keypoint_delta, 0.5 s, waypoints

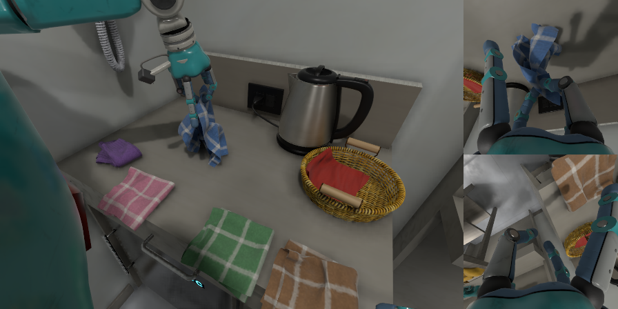R 242 260 59, 5 94 34, 18 -34 92, 18, tips 0 -15 123, 96 0 109, 0 16 123, -96 0 109. L -69 210 476, 19 96 21, -98 17 13, 0, tips 0 7 120, 81 0 120, 0 -6 119, -76 0 121. Base. Head 49 38. Camera 498, 0 61 79, 100 0 0

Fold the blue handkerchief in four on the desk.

R500500501499502495500499504t500499500i500500500m500500500r500500500 L505482469512495512512491519t500492495i504500497m500512492r500500500 B500500500
